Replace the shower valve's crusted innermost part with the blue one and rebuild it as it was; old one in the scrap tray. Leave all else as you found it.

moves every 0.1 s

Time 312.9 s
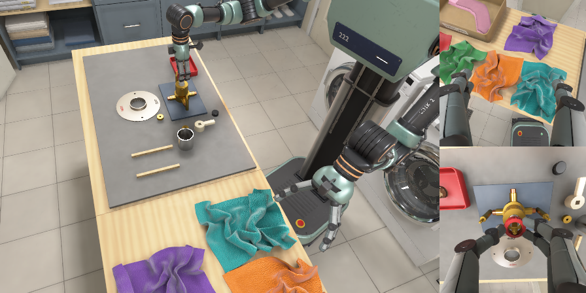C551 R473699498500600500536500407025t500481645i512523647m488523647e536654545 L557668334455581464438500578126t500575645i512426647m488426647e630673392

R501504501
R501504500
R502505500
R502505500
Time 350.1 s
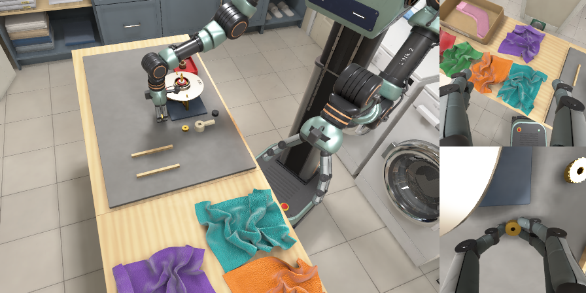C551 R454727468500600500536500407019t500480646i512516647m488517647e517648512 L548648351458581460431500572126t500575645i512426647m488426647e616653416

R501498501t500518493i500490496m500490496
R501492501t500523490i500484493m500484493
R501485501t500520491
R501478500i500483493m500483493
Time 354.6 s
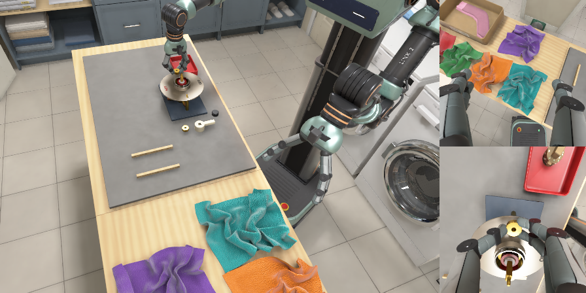C551 R466707514500600500588500547014t500484645i512515646m488515646e522639570 L548648351458581460431500572126t500575645i512426647m488426647e616653416

R501500501500537500500
R501500501500547500500
R502500501499553500500
R502500501499556500500
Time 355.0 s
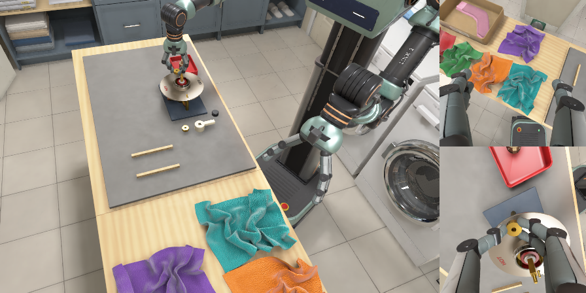C551 R466707514500600500599500487014t500484645i512515646m488515646e522639571 L548648351458581460431500572126t500575645i512426647m488426647e616653416

R502500501500555500500m500485494
R502500501500555500500
R502500501500554500500
R503500501500556500500
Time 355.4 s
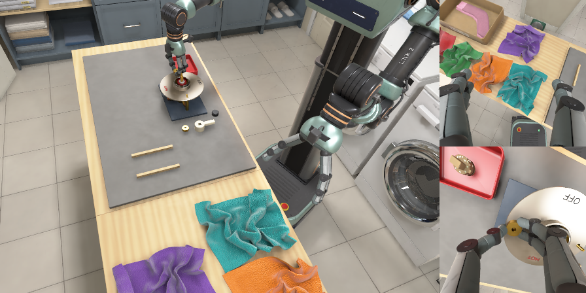C551 R466707515500600500562500422014t500484645i512515646m488515646e522639571 L548648351458581460431500572126t500575645i512426647m488426647e616653415

R503500501500556500500
R503500501500555500500
R503500500500555500500
R503500500500556500500
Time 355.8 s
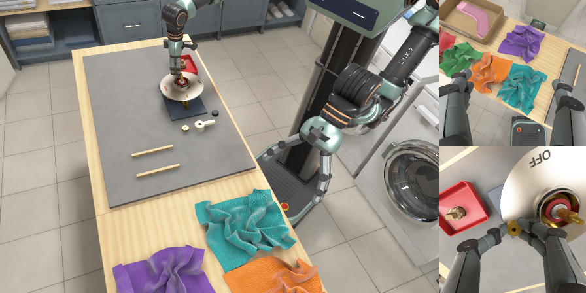C551 R466707515500600500489500401014t500484645i512515646m488515646e522638572 L548648351458581460431500572126t500575645i512426647m488426647e616653415

R503500500500556500500
R503500500500555500500
R503500500500555500500
R502500500500555500500
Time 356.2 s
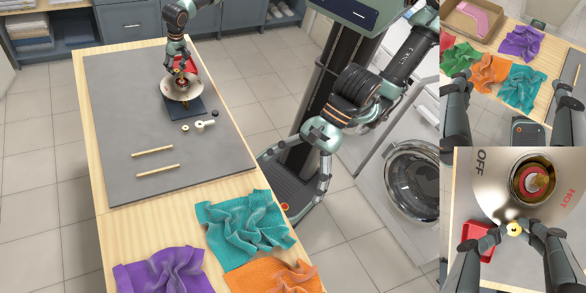C551 R467707515500600500422500438014t500484645i512515646m488515646e522639572 L548648351458581460431500572126t500575645i512426647m488426647e616653415

R502500499500555500500
R502500499500555500500
R502500499500555500500
R502500499500556500500
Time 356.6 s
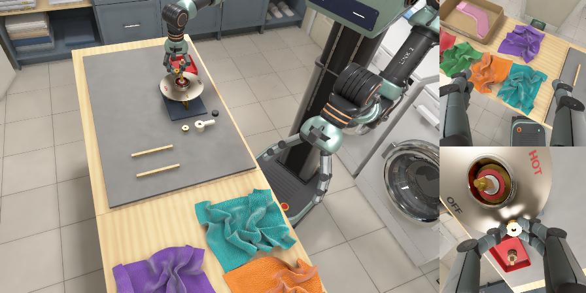C551 R467707514500600500401499510014t500484645i512515646m488515646e522639571 L548648351458581460431500572126t500575645i512426647m488426647e616653415

R501500499500556500500
R501500500499555500500
R501500500499555500500
R501498500500556500500
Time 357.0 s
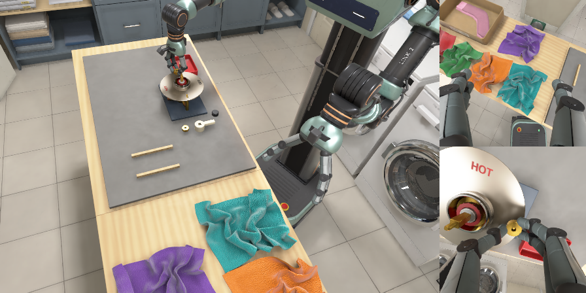C551 R467707514499600500430500572014t500484645i512515646m488515646e522639571 L548648351458581460431500572126t500575645i512426647m488426647e616653415

R501497500500555500500
R501496500500555500500
R501496500500555500500
R501495500500555500500
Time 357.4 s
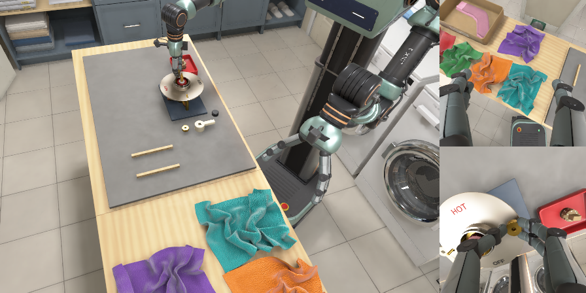C551 R466707514500600500511500599014t500484645i512515646m488515646e522639571 L548648351458582460431500572126t500575645i512426647m488426647e616653415

R501495500500543500500
R501495500500523501500
hold
hold
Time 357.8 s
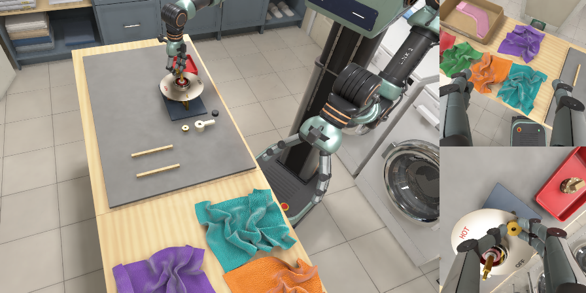C551 R466707514500600500549500587014t500484645i512515646m488515646e522639571 L548648351458582460431500572126t500575645i512426647m488426647e616653415

hold
R502497501500499500500t500510496i500491497m500492497
R502498501500496500500t500499500i500499500m500499500
R502497501500487500500t500498500i500501500m500502500
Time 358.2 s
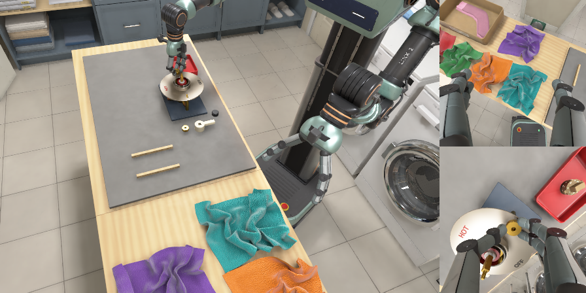C551 R466707514500600500546500589015t500483645i512515647m488515646e522639571 L548648351458581460431500572126t500575645i512426647m488426647e616653415

R502497502500476500500t500498500i500503500m500503500
R502498501500462500500t500498500i500504500m500504500
R502499501500451500500t500496500i500506500m500506500
R502498500500445500500t500495500
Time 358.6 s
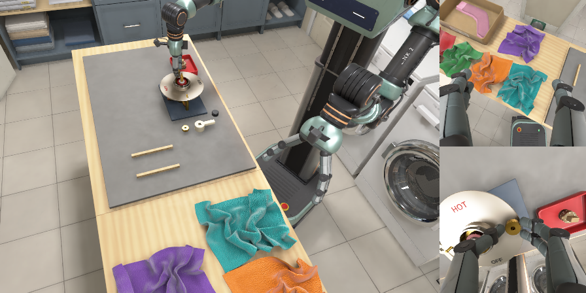C551 R466706514500600500489500599025t500478646i512520647m488520646e522638571 L548648351458582460431500572126t500575645i512426647m488426647e616653416

R502498501500444500500i500504500
R502498500500443500500t500499500
R501499500500444500500
R501499500500444500500
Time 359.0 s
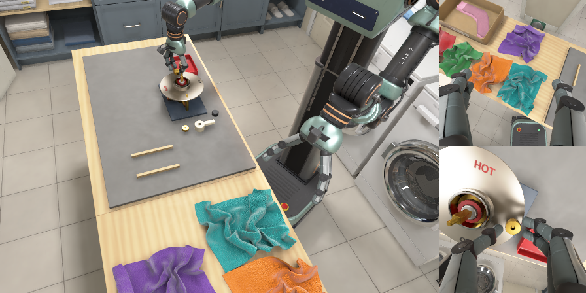C551 R466706514500600500427500568030t500475646i512523647m488523646e522638572 L548648351458581460431500572126t500575645i512426647m488426647e616653416

R501499500500443500500
R502499500500443500500
R502498500500443500500
R502498501500445500500
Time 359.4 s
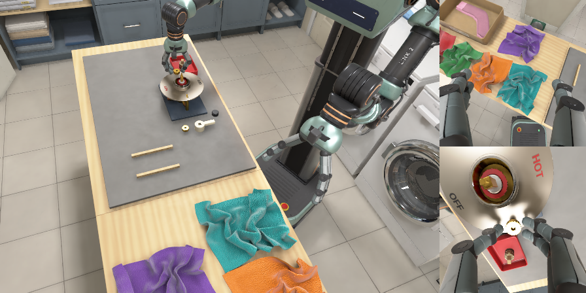C551 R467706514500600500401500484030t500476646i512523647m488523646e522638572 L548648351458581460431500572126t500575645i512426647m488426647e616653416

R501499501500444500500
R501499500500444500500
R501499500500443500500
R501499500500443501500
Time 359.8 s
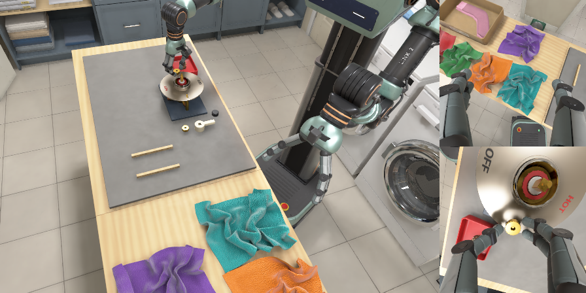C551 R467706514500600500435500424030t500476646i512523647m488523646e521638571 L548648351458581460431500572126t500575645i512426647m488426647e616653416

R501499500500444501500
R501498500500444500500
R501498500500444500500
R501499500500444500500
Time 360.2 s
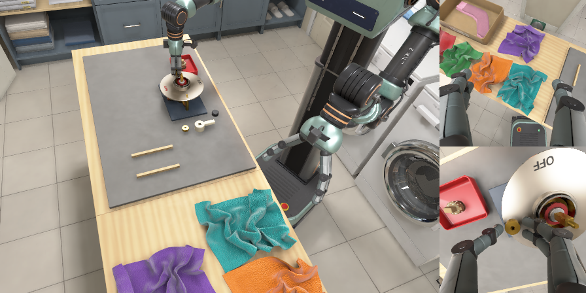C551 R466706514500600500508500400030t500476646i512523647m488523646e521638572 L548648351458581460431500572126t500575645i512426647m488426647e616653416

R502499501500443500500
R502499500500442500500
R501499500500443501500
R501499500500444501500
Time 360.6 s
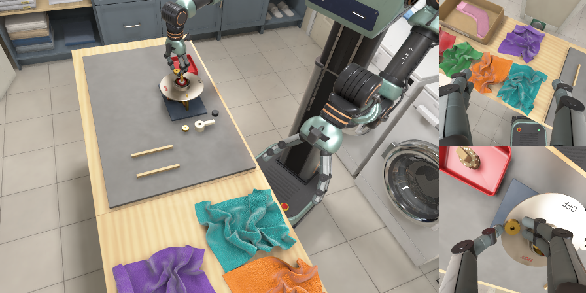C551 R466706514500600500584500446030t500476646i512523647m488523646e522638572 L548648351458581460431500572126t500575645i512426647m488426647e616653416

R502499501501444500500
R502499500501443500500
R501500500500445500500
R501500500500444500500
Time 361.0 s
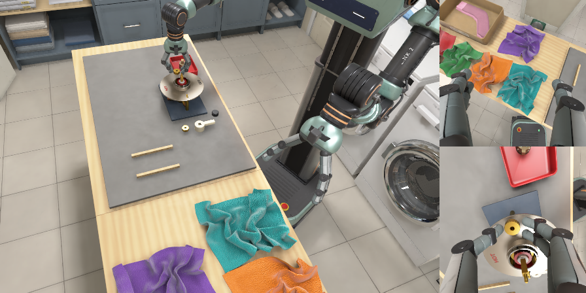C551 R466706514500600500597500523030t500476646i512523647m488523646e522639571 L548648351458582460431500572126t500575645i512426647m488426647e616653416

R501500501500447500500
R501499500500466500500
hold
hold
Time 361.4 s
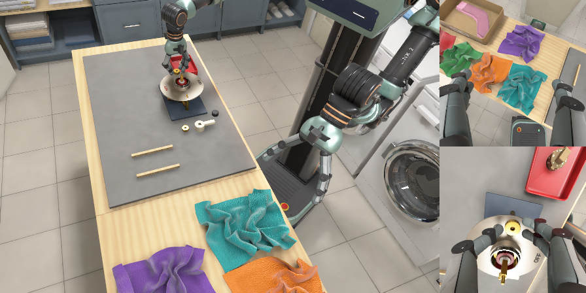C551 R466706514500600500580500559030t500476646i512523647m488523646e522639571 L548648351458581460431500572126t500575645i512426647m488426647e616653416

hold
Rt500505500i500495500m500495500
hold
R502499501500501501500t500505500i500495500
R502499501500502501500t500500499i500495500m500495500
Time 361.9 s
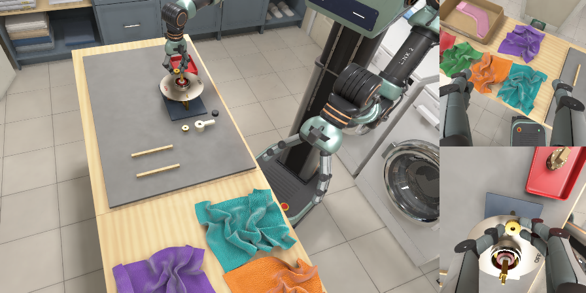C551 R466706514500600500581500559022t500479646i512519647m488519646e522639571 L548648351458582460431500572126t500575645i512426647m488426647e616653416

R502499501500503500500t500499500i500495500m500495500
R502499501500505500500i500495500m500495500
R502498500500511500500i500495500m500495500
R501498500500519500500i500494500m500500499
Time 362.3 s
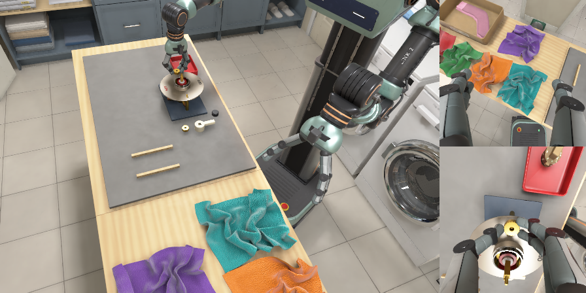C551 R467706515500600500587500549020t500477646i512514647m488514647e522638571 L548648351458581460431500572126t500575645i512426647m488426647e616653416

R501499500499534500500t500502499i500499499m500499499
R501499500499548500500t500508498i500496498m500495498
R501499499500554500500t500514495i500491496m500490497
R501499499500556500500t500512496i500492497
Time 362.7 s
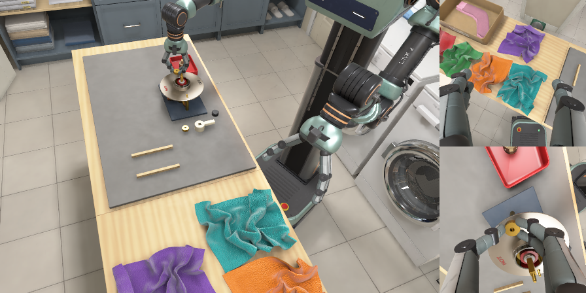C551 R467706515500600500600500494016t500480645i512512646m488514646e522638572 L548648351458581460431500572126t500575645i512426647m488426647e616653415

R501499500500557500500i500491496
R501498500500556500500t500512496i500490496m500490497
R501498500500557500500m500489496
R501499500500556500500t500513495i500490496
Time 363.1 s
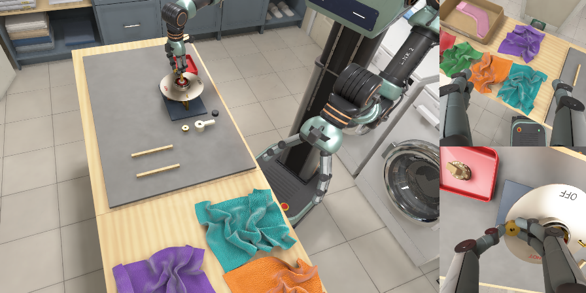C551 R467706514500600500556500417015t500481645i512512646m488513646e522639571 L548648351458582460431500572126t500575645i512426647m488426647e616653415

R501499500500555500500
R501498501500557500500i500489496
R501499501500556500500m500489496
R501499501500557500500t500514495
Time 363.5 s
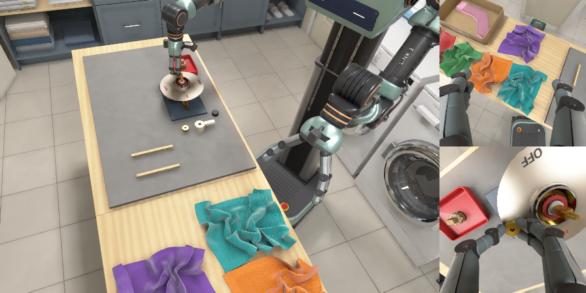C551 R467707514500600500480500402015t500481645i512512646m488513646e522639571 L548648351458582460431500572126t500575645i512426647m488426647e616653415

R501498501500557500500t500515494i500488495m500487495
R502499501500557500500
R502499501500557500500
R502499501500557500500
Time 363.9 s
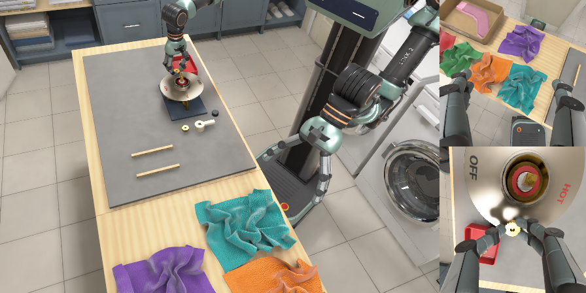C551 R466707514500600500415499447015t500481645i512512646m488513646e522639571 L548648351458582460431500572126t500575645i512426647m488426647e616653416

R502499501500557500500
R502499501500556500500
R502499501500557500500
R503499501500557500500
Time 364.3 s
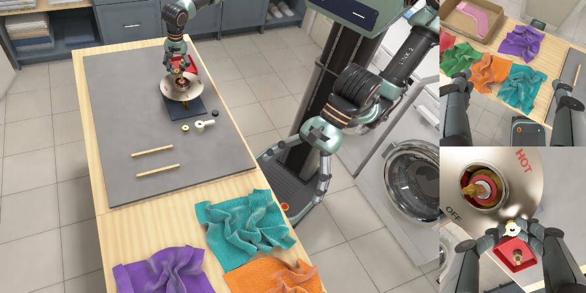C551 R466707514499600500403499524015t500481645i512512646m488513646e522639571 L548648351458582460431500572126t500575645i512426647m488426647e616653416

R503499501500556500500
R503499501500557499500
R503499501499558499500
R503499501499557500500
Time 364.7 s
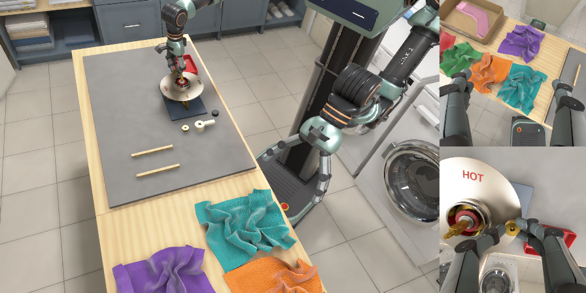C551 R466707514500600500450500587015t500481645i512512646m488513646e522639571 L548648351458582460431500572126t500575645i512426647m488426647e616653416

R503499500500557500500
R503499500500556500500
R503499500500556500500
R503499500500553500500
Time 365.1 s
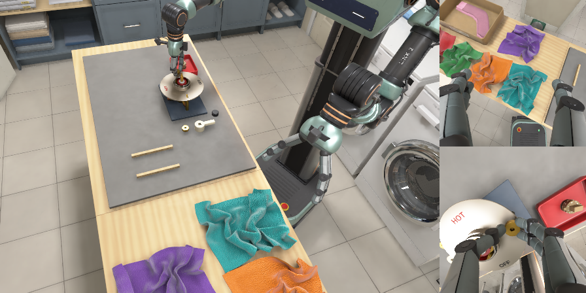C551 R466707515499600500527500596014t500481645i512512646m488513646e522639571 L548648351458582460431500572126t500575645i512426647m488426647e616653416

R503499500499535500500
R503499500499514500500
hold
hold
R502498499500499500500t500511496i500491497m500490496
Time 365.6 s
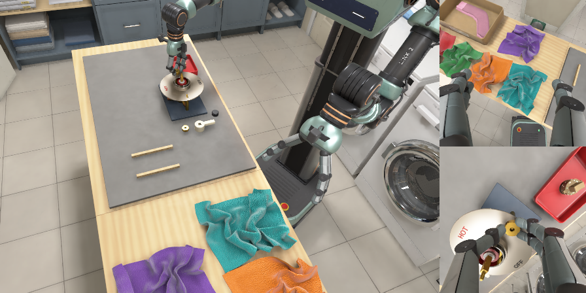C551 R466707515499600500547500588014t500481645i512512646m488513646e522638572 L548648351458582460431500572126t500575645i512426647m488426647e616653416

R502498499500496500500t500504499i500497499m500497499
R502498499500487500500t500499500i500501500m500501500
R502498499500475500500t500498500i500502500m500502500
R502498500500461500500t500497500i500503500m500503500
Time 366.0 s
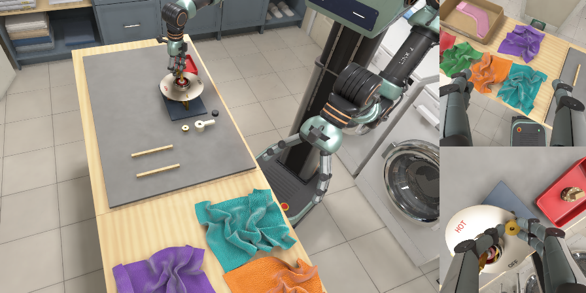C551 R466707515500600500536500593017t500479645i512514647m488514646e522639571 L548648351458581460431500572126t500575645i512426647m488426647e616653416

R502498500500451500500t500496500i500503500m500504500
R501498500500446500500t500494500i500509499m500509500
R501498500500445500500t500496500i500509499
R501498500500445500500t500501500m500505500
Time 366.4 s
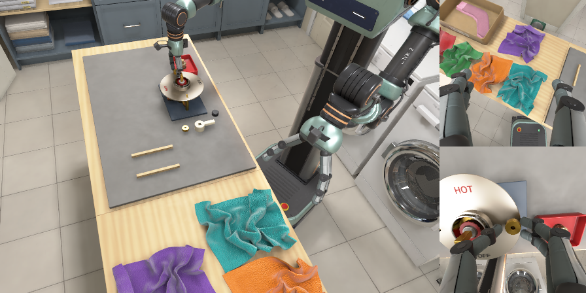C551 R467706514500600500467500594028t500474646i512520647m488520647e522638571 L548648351458582460431500572126t500575645i512426647m488426647e616653415

R501498501500444501500t500502500i500502500
R501499500500443501500
R502499500500444500500
R502499500500443500500
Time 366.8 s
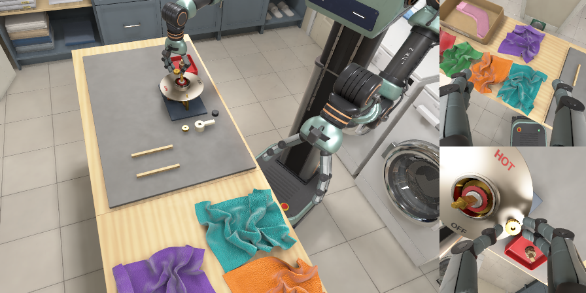C551 R467706514500600500406500533031t500475645i512524646m488523647e522638572 L548648351458581460431500572126t500575645i512426647m488426647e616653415

R501498501500444500500
R501499500500443500500
R501499500500444500500
R501499500500444501500
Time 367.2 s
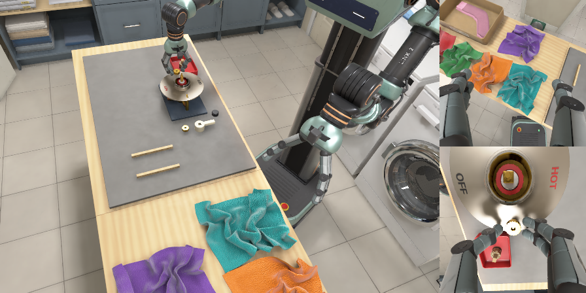C551 R467706514500600500410500456031t500475645i512524646m488523647e522638572 L548648351458581460431500572126t500575645i512426647m488426647e616653416

R501498501500443501500
R502498500501443500500
R502499500501444500500
R501499500500444500500
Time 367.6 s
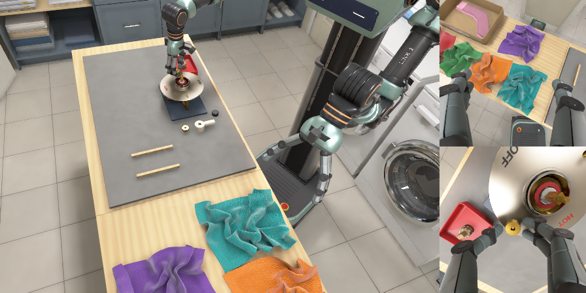C551 R467706514500600500470500405031t500475645i512524646m488523647e522638571 L548648351458581460431500572126t500575645i512426647m488426647e616653416

R501499501500444500500
R501499500500444500500
R502499500500443500500
R501498500500445500500
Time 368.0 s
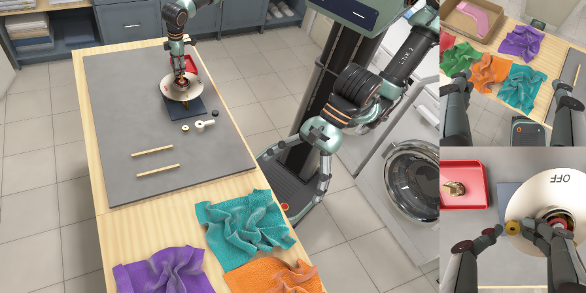C551 R467706514500600500539500408031t500475645i512524646m488523647e522638571 L548648351458581460431500572126t500575645i512426647m488426647e616653416

R501498501500444501500
R501499500500443501500
R502500500500444500500
R502500500500445500500
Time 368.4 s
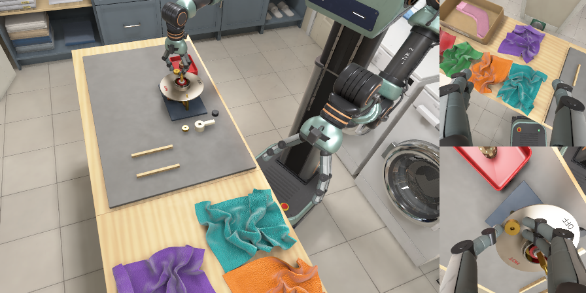C551 R467706514500600500597500474031t500475645i512524646m488523647e522638572 L548648351458581460431500572126t500575645i512426647m488426647e616653416

R501500500500444500500
R501500500500444501500
R501499500500448501500
R501499501500465500500
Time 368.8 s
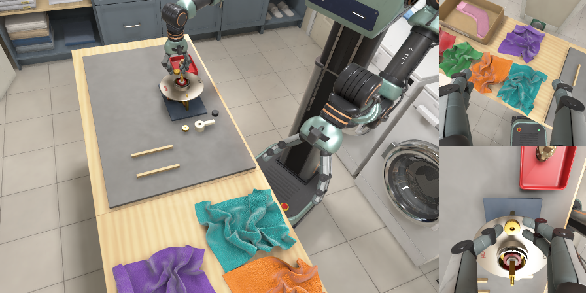C551 R467707514500600500587501549031t500475645i512524646m488523647e522639572 L548648351458582460431500572126t500575645i512426647m488426647e616653416

R501499501500486500500
hold
hold
Rt500505500i500496500m500495500
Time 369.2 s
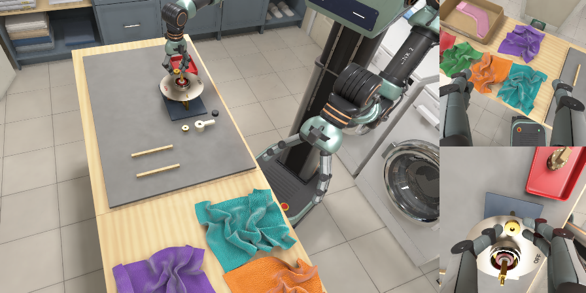C551 R466707514500600500580500560031t500475645i512524646m488523647e522638572 L548648351458581460431500572126t500575645i512426647m488426647e616653416

R502498500500501500500
R502498499501502500500t500505500i500496500m500495500
Rt500501500i500496500m500495500
R501499500500503500500t500500499i500496500m500495500
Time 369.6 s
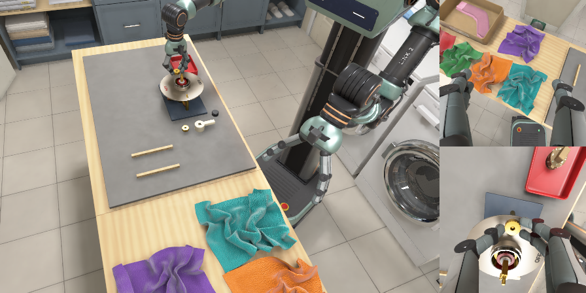C551 R467707514500600500581500558022t500479646i512519646m488518647e522639571 L548648351458582460431500572126t500575645i512426647m488426647e616653416

R502499501500505500500t500499500i500496500m500495500
R502499501500511500500i500496500m500495500
R501499500500519500500i500496500m500500499
R501499500500534500500i500496500m500501500
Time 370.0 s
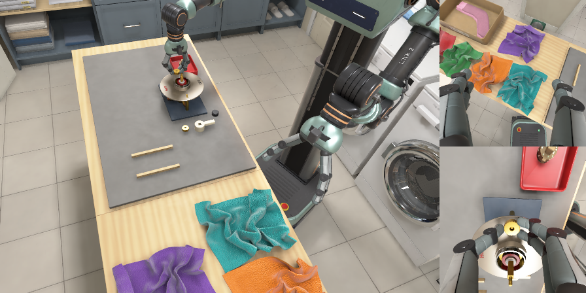C551 R467707514500600500590500544020t500478646i512515646m488514647e522639571 L548648351458581460431500572126t500575645i512426647m488426647e616653416

R501499500500547501500i500499500
R501498500500555501500t500506498i500497499m500494499
R501498500500556500500t500512496i500493497m500490497
R501499500500557500500t500517493i500488495m500485494
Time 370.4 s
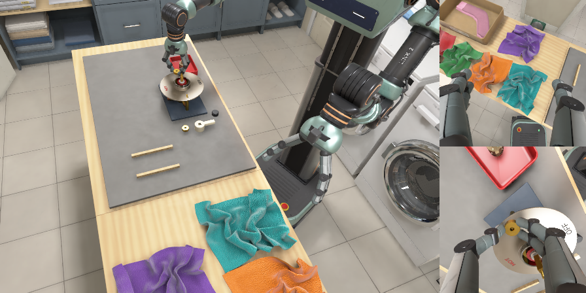C551 R467707514500600500593500464016t500480645i512513646m488514647e522639571 L548648351458582460431500572126t500575645i512426647m488426647e616653416

R501499500500556500500
R502499500500556500500t500510497i500493498m500490497
R502498500500556501500
R502498500500557501500m500490497
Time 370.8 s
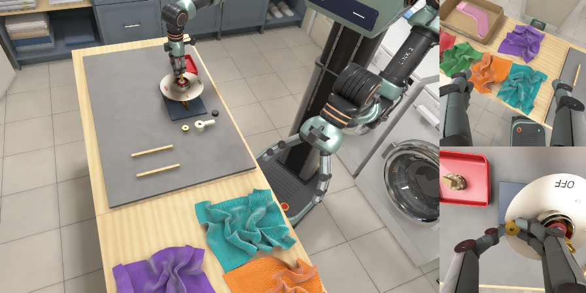C551 R467707514500600500539501408015t500480645i512512646m488513647e522639571 L548648351458581460431500572126t500575645i512426647m488426647e616653416

R501499501500557500500
R502499501499556500500m500490496
R502499501500557500500
R502499501500557500500t500512496i500492497m500489496
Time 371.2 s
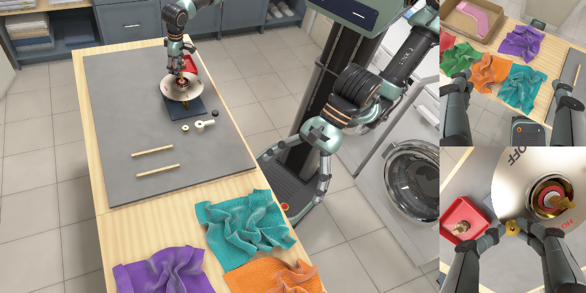C551 R466707514500600500460500408015t500481645i512512646m488513647e522639571 L548648351458582460431500572126t500575645i512426647m488426647e616653416

R502499500500557500500t500513495i500491496m500487495 L502499501
R502499500500556500500t500515494i500489495m500486494
R502499500500557500500
R502499500500557500500i500490496
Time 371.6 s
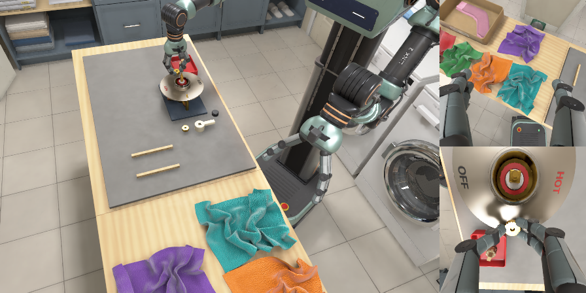C551 R466707514500600500406500465014t500481645i512512646m488513647e522639571 L548648351458581460431500572126t500575645i512426647m488426647e616653416

R503499500500557500500
R503499500500556500500
R503499500500556501500
R503499500500557501500
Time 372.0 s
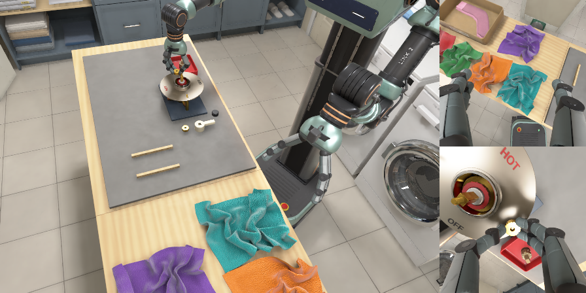C551 R466707514500600501406500534014t500481645i512513646m488513647e522639571 L548648351458582460431500572126t500575645i512426647m488426647e616653416

R503499500499556500500
R502499500499557500500
R502499500500556500500
R502499500500557500500
